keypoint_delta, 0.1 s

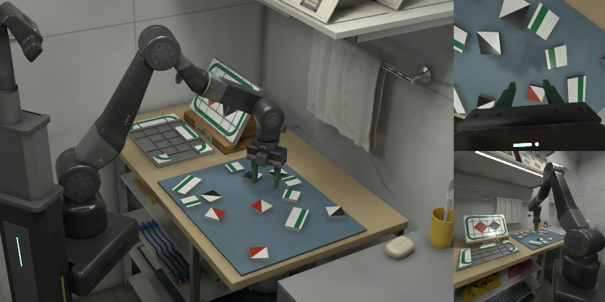R 133 1143 1811, 0 100 0, 89 0 -46, 58. Base. Camera 1215, 1 50 87, 100 -2 0

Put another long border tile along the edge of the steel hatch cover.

R533504457499500497502500503
